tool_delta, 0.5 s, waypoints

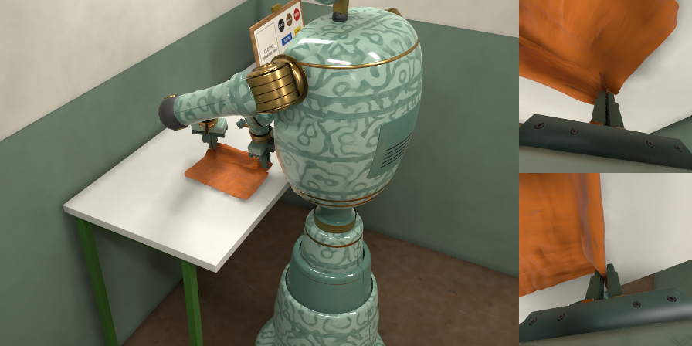R 19 1025 1531, 12 97 22, 46 -25 85, 8. L -161 1018 1632, 6 95 31, -97 -2 24, 3. Base. Camera 1075, 0 57 82, 100 0 0

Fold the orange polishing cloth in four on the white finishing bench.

R500506502507500501497 L496500504500501502503 B500500500
